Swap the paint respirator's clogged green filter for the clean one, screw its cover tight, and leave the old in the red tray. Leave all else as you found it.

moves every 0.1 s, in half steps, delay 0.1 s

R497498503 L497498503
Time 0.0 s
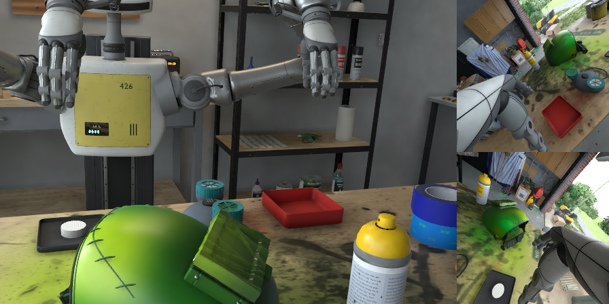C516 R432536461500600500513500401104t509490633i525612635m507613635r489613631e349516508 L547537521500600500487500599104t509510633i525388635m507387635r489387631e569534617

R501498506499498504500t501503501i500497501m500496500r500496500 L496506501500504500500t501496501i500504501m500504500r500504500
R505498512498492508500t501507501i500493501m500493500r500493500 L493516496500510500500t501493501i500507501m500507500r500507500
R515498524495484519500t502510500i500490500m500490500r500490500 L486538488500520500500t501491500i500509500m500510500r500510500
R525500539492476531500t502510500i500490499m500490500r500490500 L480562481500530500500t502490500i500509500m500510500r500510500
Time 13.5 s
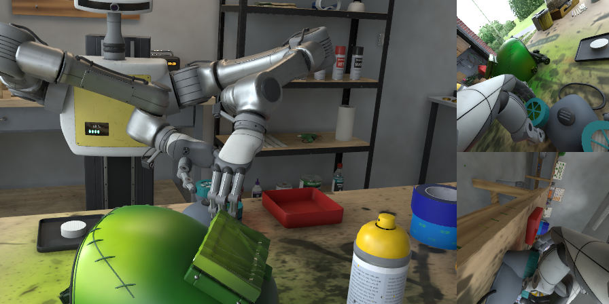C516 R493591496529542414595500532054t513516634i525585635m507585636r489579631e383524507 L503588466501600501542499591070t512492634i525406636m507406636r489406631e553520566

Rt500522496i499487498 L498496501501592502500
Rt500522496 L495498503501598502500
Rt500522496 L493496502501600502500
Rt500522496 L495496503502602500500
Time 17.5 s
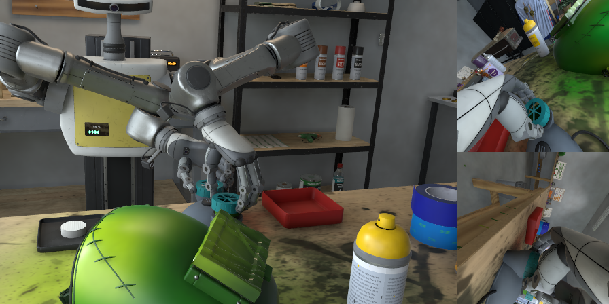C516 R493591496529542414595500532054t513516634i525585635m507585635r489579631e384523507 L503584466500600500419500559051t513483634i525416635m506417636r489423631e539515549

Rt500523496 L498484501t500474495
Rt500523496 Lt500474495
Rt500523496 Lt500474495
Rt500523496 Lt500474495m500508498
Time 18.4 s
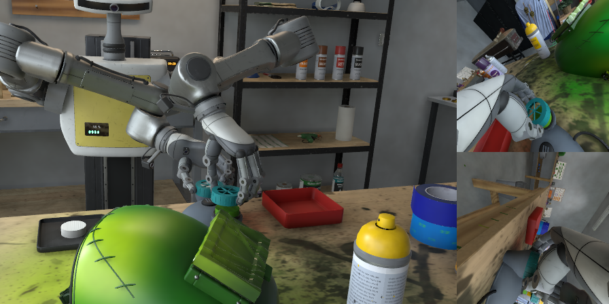C516 R493591496529542414595500532054t513516634i525585635m507585635r489579631e384523507 L503581466500600500419500559051t513483634i525416636m507417636r489423631e539514550

Rt500523496 Lt500474495i498516497
Rt500523496 L498496501t500474494
Rt500523496 Lt500474494
Rt500523496 L506498499t500473494i499517497
Rt500523496 L519498497t500472494e503500503
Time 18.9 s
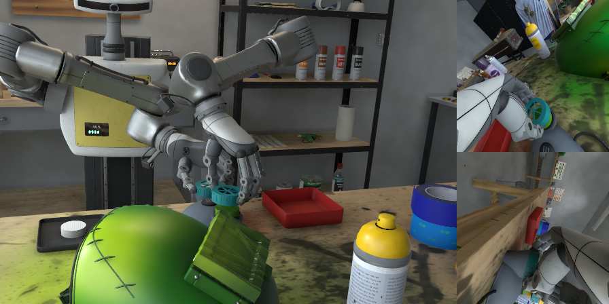C516 R493591496529542414595500532054t513516634i525585635m507585635r489579631e384523507 L504581466500600500419500559051t513483634i525416635m507417636r489423631e539514550

Rt499523496 L545498493t500472494e512502511
Rt499523496 L571498489t500472494
Rt499523496 L588500487t500472494
Rt499523496 L588504485t500473494
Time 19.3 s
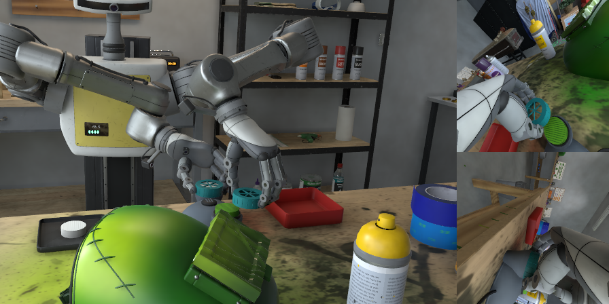C516 R493591496529542414595500532054t513515634i525585635m507585635r489579631e384524507 L515581463500600500419500559051t513483634i526416636m507417636r489423631e542514553

Rt499523496i499487498m500492498 L571520489t500473494
Rt499523496 L545544493t500473494e511524499
Rt499523496 L521562497t500473494e505526489
Rt499523496 L504570499t500473494
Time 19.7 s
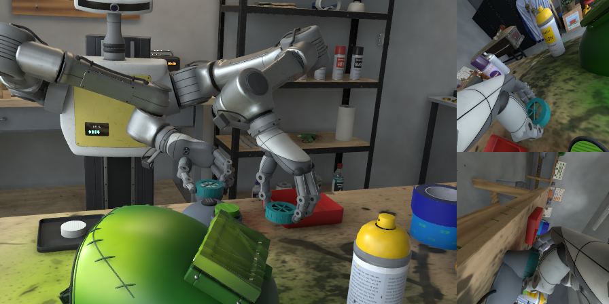C516 R493591496529542414595500531054t513516634i525585635m507585635r489579631e383523507 L529588461500600500419500559051t513483634i526416636m507417636r489423631e547519556

Rt499523496 L500562502t500473494
Rt499523496 L499546504t500473494
Rt499523496 L497526503t500473494
Rt499523496 L498514501t500476495i498515497
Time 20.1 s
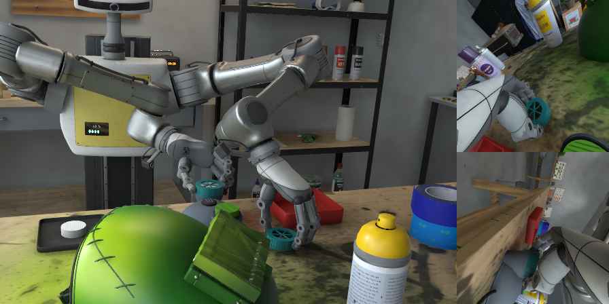C516 R493591496529542414595500532054t513515634i525585635m507585635r489579631e383523507 L530601461500600500419500559051t513483634i526416636m507417636r489423631e548525554

Rt499523496 L498506501t500489498i499507499m500504499
Rt499523496 Lt500501500i500499500m500499500
Rt499523496 Lr500499500
Rt499523496 L498498501i500499500m500499500
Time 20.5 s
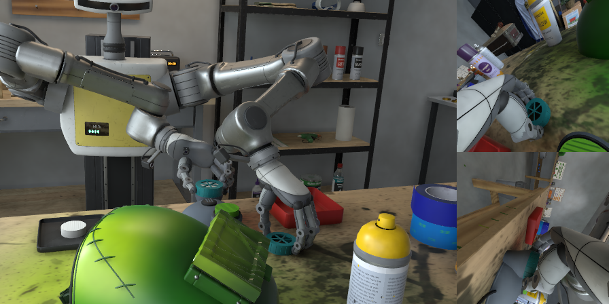C516 R493591496529542414595500531054t513515634i525585635m507585635r489579631e383523507 L530602461500600500419500559055t513486634i526414635m507415636r489423631e548526554

Rt499523496 Lt500499500i500499500m500499500r500498500
Rt499523496 Lt500501500i500498500m500498500r500497500
Rt499523496 Lt499505500i500495500m500494500r500493500
Rt499523496 L497490503t499507500i499492500m500492500r500487500
Rt499523496 L497478503t499506500m500493500r500486500
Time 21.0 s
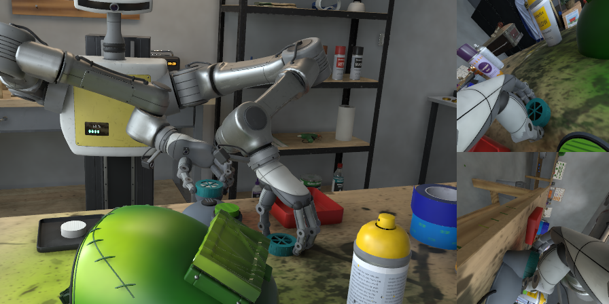C516 R493591496529542414595500531054t513515634i525585635m507585635r489579631e383523507 L530602460500600500419500559062t512489634i526410636m507411636r489416632e548526554

Rt499523496 L498458501
Rt499523496 L498432501e491470504
Rt499523496 L493416502e488460507
Rt499523496 L480414507
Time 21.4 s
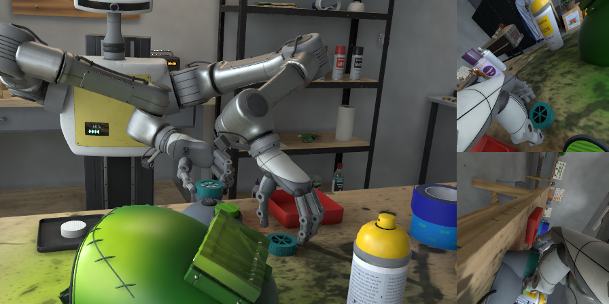C516 R493591496529542414595500531054t513515634i525585635m507585635r489579631e383523507 L530594460500600500419500559071t511493634i525405636m507406636r489405632e548522555

Rt499523496 L458428510t501495500i500503500m500503500r500503500
Rt499523496 L431452514t501494500i500505500m500505500r500505500
Rt499523496 L411474517m500505500
Rt499523496 L406490520t500496500i500502500m500501500r500503500
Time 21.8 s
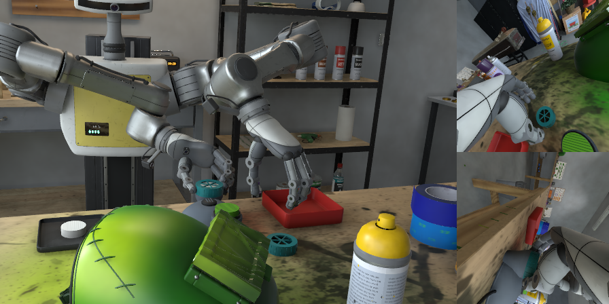C516 R493591496529542414595500531054t513515634i525585635m507585635r489579631e383523507 L521579462500600499419500559065t512489634i525408635m507408636r489407632e545515556

Rt499523496 L418496517t501489499i500505500m500503499r500502500e466486471
Rt499523496 L443500513t500499500i500501500m500501500
Rt499523496 L467498508t499503500
Rt499523496 Li500499500
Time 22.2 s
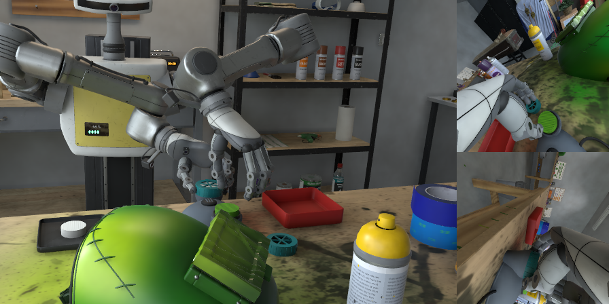C516 R493591496529542414595500531054t513516634i525585635m507585635r489579631e384524507 L505578465500600499419501559053t513481634i525413636m507412635r489411632e539512551

Rt500523496 L495498503
Rt500523496
Rt500523496
Rt500523496 L498502501
Rt500523496 L498510501
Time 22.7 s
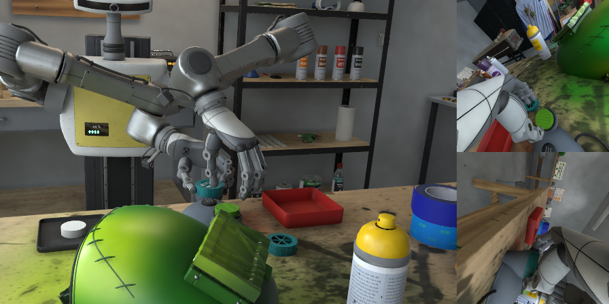C516 R493591496529542414595500531054t513515634i525585635m507585635r489579631e384523507 L503578466500600500419500559059t512487634i525411636m507411636r489411632e538512551

Rt500523496 L497524503
Rt500523496 L497540503
Rt500523496 L495544503t501497500i500503500m500504500r500503500
Rt500523496 L495534503t501493500i500507500m500507500r500507500
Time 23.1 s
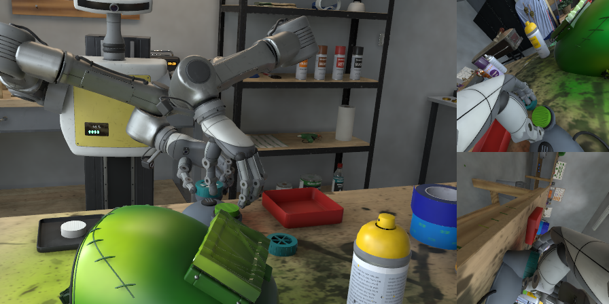C516 R493591496529542414595500531054t513516634i525585635m507585635r489579631e384523507 L503584466500600500419500559059t512487634i525411636m507411636r489411632e539514549

Rt500523496 L495518503t502490501i500509500m500510500r500509500
Rt500523496 L497506503t502489501i500510500m500510500r500510500
Rt500523496 Lt501494500i500501500m500501500r500505500
Rt500523496 Lt500496498i499503499m500502498r500504500
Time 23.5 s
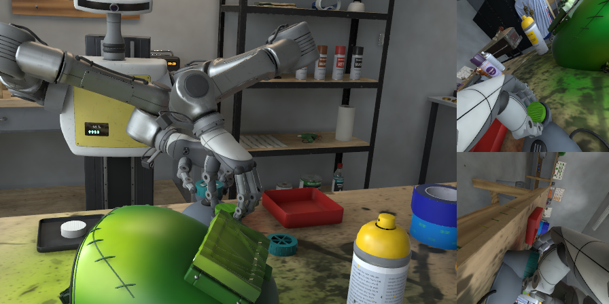C516 R493591496529542414595500531054t513515634i525585635m507585635r489579631e384523507 L503589466500600500419500559043t514479635i525419636m507419636r489420632e539517548

Rt500523496 Lt500496498
Rt500523496 L499490504t500493499i499508499m500506499r500503500
Rt500523496 L501468504t500493500r500504500e495482505
Rt500523496 L509452513t500493499
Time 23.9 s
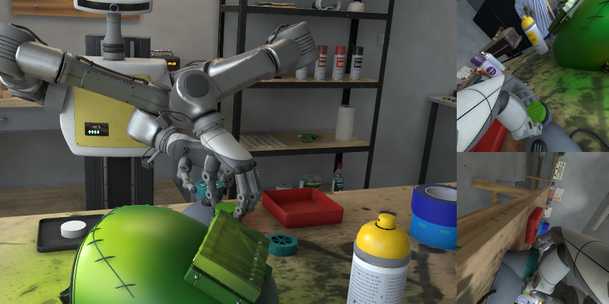C516 R493591496529542414595500531054t513515634i525585635m507585635r489579631e384523507 L503588466500600500419500559042t514478634i525420635m507420635r489425632e539517549

Rt500523496 L526456529t500490498
Rt500523496 L547470545t500489498
Rt500523496 L566486559t500488498i500506499
Rt500523496 L577494571t500487498i500507499m500504499
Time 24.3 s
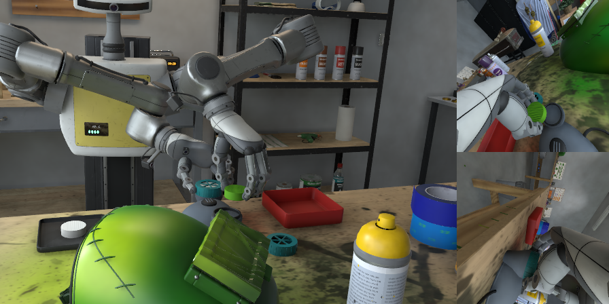C516 R493591496529542414595500532054t513515634i525585635m507585635r489579631e384523507 L509580472500600500419500559041t514478634i525421635m507421635r489428632e544513557

Rt500523496 L582498576t501485498i500508499m500505499
Rt500523496 L580500575t501484497i499509498m500506499e548510588
Rt500523496 L579500573t501484496i499510498
Rt500523496 L579506573t501483496i499511498m499507498
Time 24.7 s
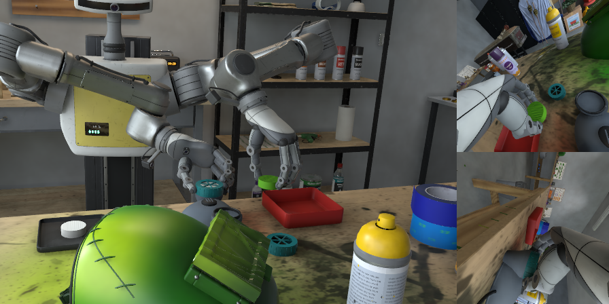C516 R493591496529542414595500532054t513516634i525585635m507585635r489579631e383523507 L528580489500600499420500559040t514477634i525421636m507421636r489428632e559516582

Rt500523496 L575522570t501481496i499511498
Rt500523496 L562532557t501480496i498512498m500508498
Rt500523496 L540530539t501480495i498513497
Rt500523496 L519522521t501480495
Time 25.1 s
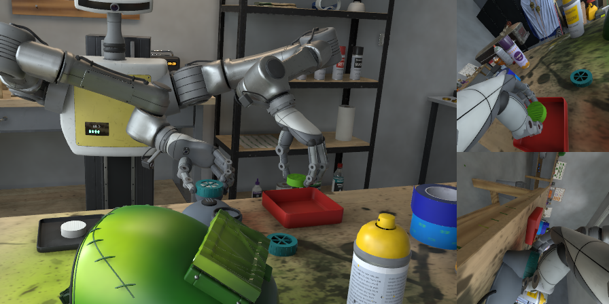C516 R493591496529542414595500531054t513515634i525585635m507585635r489579631e383523507 L544585503500600500420500559039t514477634i525421636m506422636r489428632e565521598

Rt500523496 L506508510t501480495
Rt500523496 Lt501480495
Rt500523496 Lt501480495
Rt500523496 Lt501480495
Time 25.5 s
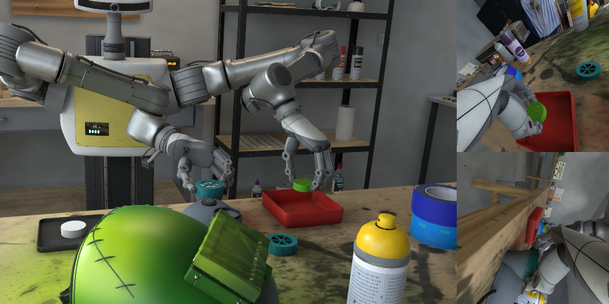C516 R493591496529542414595500532054t513516634i525585635m507585635r489579631e383524507 L545587504500600500419500559039t514477634i525422636m507422636r489428632e565522599

Rt500523496 L498502501t501480495
Rt500523496 L498514501t501480495
Rt500523496 L500530502t501480495
Rt500523496 L500550502t500480495
Rt500523496 L500554502t500480495
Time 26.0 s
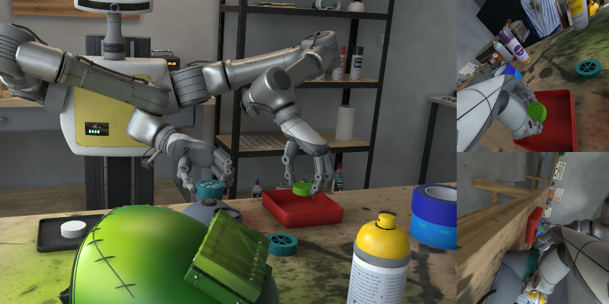C516 R493591496529542414595500531054t513516634i525585635m507585635r489579631e383524507 L546591504500600500419500559039t514477634i525422636m507422636r489428632e566523599

Rt500523496 L498542501t500479495
Rt500523496 L497524503t500489498i499507499m500504499
Rt500523496 L497510503t500499500i500501500m500501500
Rt500523496 L498502501t500501500i500499500m500499500r500499500
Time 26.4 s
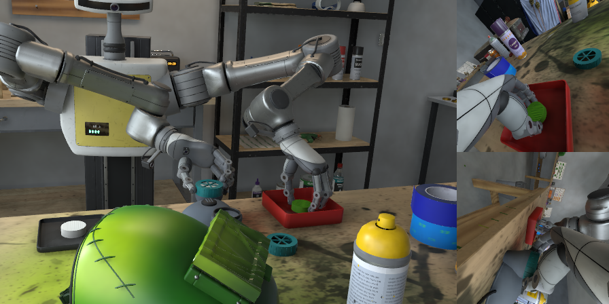C516 R493591496529542414595500532054t513516634i525585635m507585635r489579631e383523507 L546601504500600500419500559039t514477634i525422636m507422636r489428632e566525596

Rt500523496 Le496494493
Rt500523496 Lt500500499i500499500m500499500r500498500
Rt500523496 Li500499500m500499500r500498500
Rt500523496 Lt499504500i500495500m500495500r500495500
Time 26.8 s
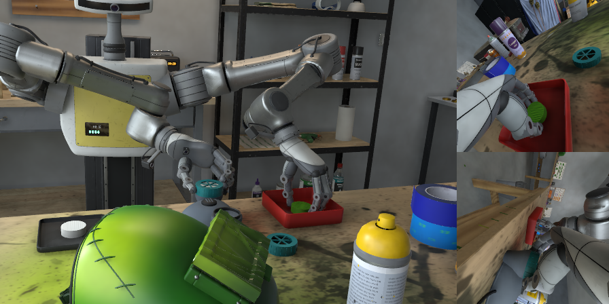C516 R493591496529542414595500532054t513516634i525585635m507585635r489579631e383524507 L546601504500600500419500559043t514479634i525420636m507420636r489427632e566524596

Rt500523496 L500494502t499508501i500493500m500492500r500489500
Rt500523496 L500482502t499507500i500493499m500492499r500487500
Rt500523496 L496464501i500496500r500490500
Rt500523496 L488438497500504500500t500501500
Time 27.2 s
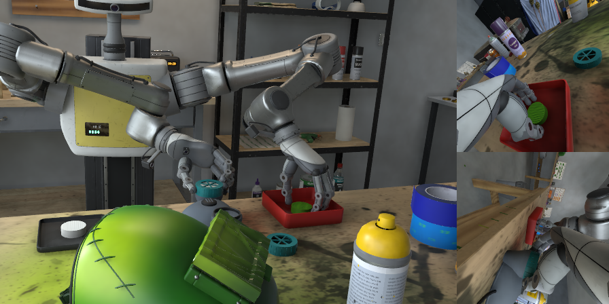C516 R493591496529542414595500532054t513515634i525585635m507585635r489579631e383524507 L546599504500600500419500559058t513486634i525412635m507412635r489414632e566524597

Rt500523496 L480420489500512500500
Rt500523496 L459420475500524498500
Rt500523496 L438432460500536498500
Rt500523496 L423458446500546500500
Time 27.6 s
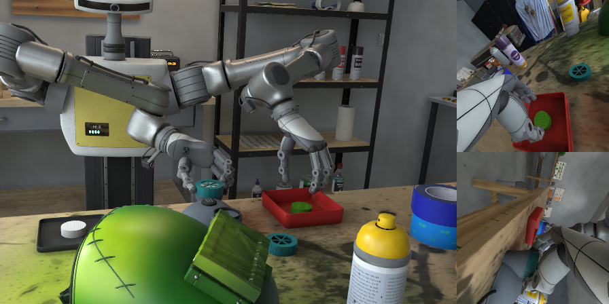C516 R493591496529542414595500531054t513516634i525585635m507585635r489579631e383524507 L539583500500600500428500569060t512487634i525411636m507411635r489411632e564520595

Rt500523496 L417482436500552500500e481482444
Rt500523496 L417494428500554500500
Rt500523496 L415496426500554502500
Rt500523496 L414498429500554502500
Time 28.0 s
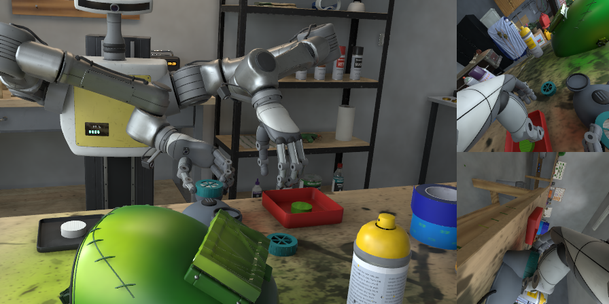C516 R493591496529542414595500531054t513516634i525585635m507585635r489579631e383524507 L524579487501600501455500589060t512487634i525411636m507411635r489411632e561517586

Rt500523496 L413498437498554501500
Rt500523496 L409498444498554501500e470496437
Rt500523496 L407500452498554501500e468494438
Rt500523496 L405500460498554501500e467498440
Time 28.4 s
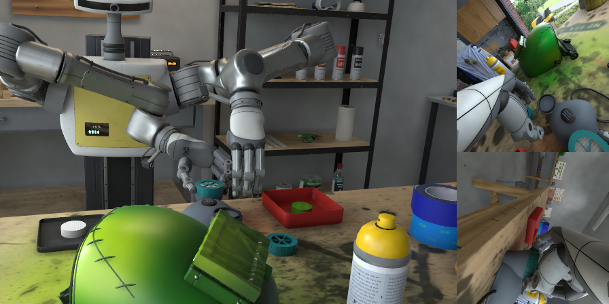C516 R493591496529542414595500531054t513516634i525585635m507585635r489579631e383523507 L503579472501600501500499600060t512487634i525411636m507411635r489411632e553515568

Rt500523496 L403500468498554501500e465500442
Rt500523496 L401500476498554501500e462502443
Rt500523496 L397498483500554502500e459504442
Rt500523496 L395500491500552502500e457506442
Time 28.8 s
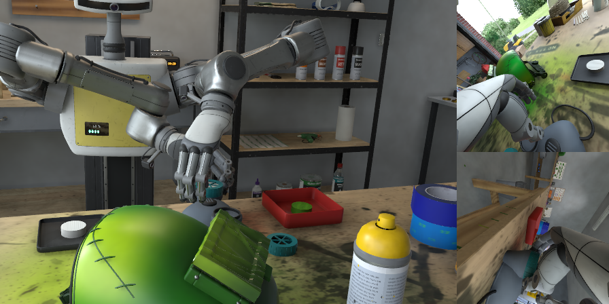C516 R493591496529542414595500531054t513515634i525585635m507585635r489579631e384523507 L485579465501600500535500594060t512487634i525411636m507411635r489411632e547515559

Rt500523496 L391500498500552502500e456508444
Rt500523496 L389500508500554502500e454514443
Rt500523496 L388500513500554502500e450520442
Rt500523496 L388500513500554500500e445526439
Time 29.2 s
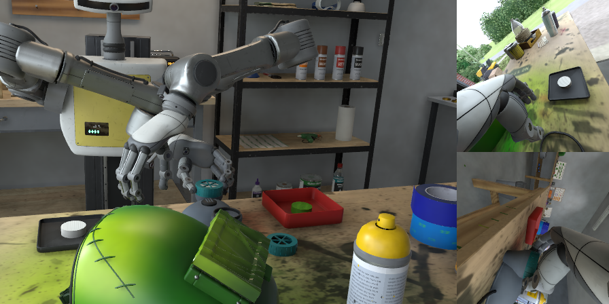C516 R493591496529542414595500531054t513516634i525585635m507585635r489579631e384523507 L461580464500600500569500572060t512487634i525411636m507411635r489411632e537516547

Rt500523496 L388506510500552500500e440534436
Rt500523496 L398526504500548502500e438546435
Rt500523496 L411542501500544502500e439554440
Rt500523496 L436540501500532500500
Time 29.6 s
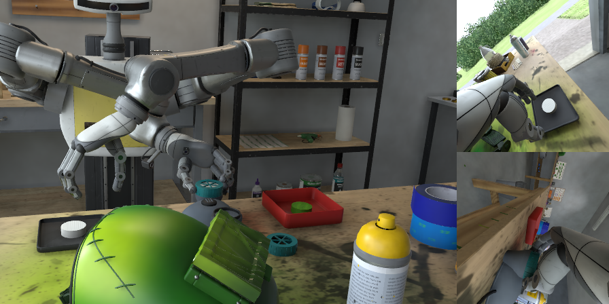C516 R493591496529542414595500531054t513516634i525585635m507585635r489579631e384523507 L438582465500600500592500540060t512487634i525411636m507411635r489411632e525522534

Rt500523496 L461530501500520500500
Rt500523496 L483514502
Rt500523496
Rt500523496
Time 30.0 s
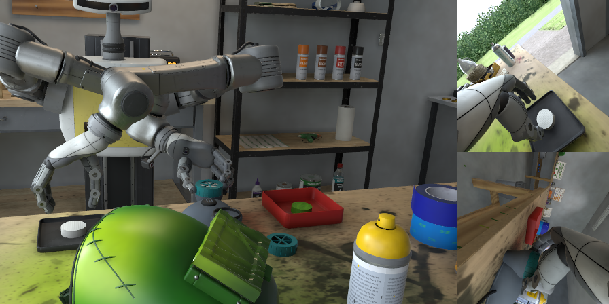C516 R493591496529542414595500532054t513515634i525585635m507585635r489579631e384523507 L429589465500600500597500524060t512487634i525411636m507411635r489411632e517529527

Rt500523496
Rt500523496 L497502503
Rt500523496 L497510503
Rt500523496 L500522502
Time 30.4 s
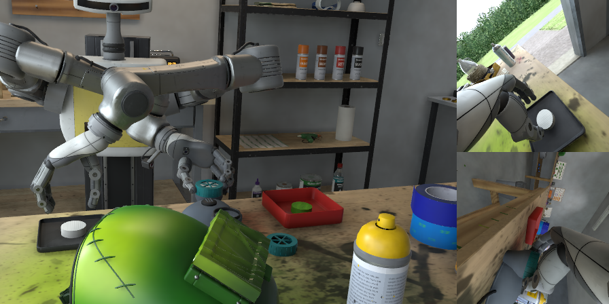C516 R493591496529542414595500532054t513516634i525585635m507585635r489579631e384523507 L429589465500600500597500524060t512487634i525411636m507411635r489411632e518529528

Rt500523496 L500540502
Rt500523496 L499552504t500497500i499502500m500502500r500502500e498528491
Rt500523496 L499544504t501494500i499505500m500505500r500506500e498522493
Rt500523496i499487499 L500528502t501491500i500508500m500508500r500509500e497516495
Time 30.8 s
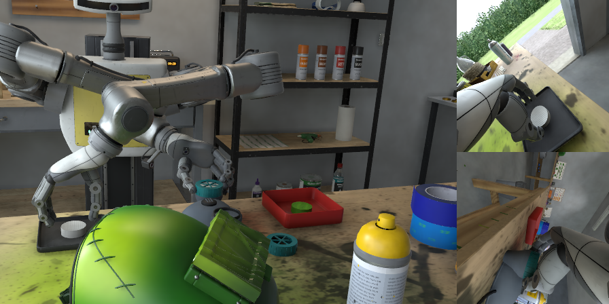C516 R493591496529542414595500532054t513516634i525585635m507585635r489579631e384523507 L429597465500600500597500524059t513486634i525412636m507411635r489411632e518533527

Rt500523496 Lt502490500i500510500m500510500r500510500
Rt500523496 L497502503t502490500i500511500m500511500r500506500
Rt500523496 Lt500502500i500501500m500505500r500506500
Rt500523496 Lt500495499i500503499m500499500
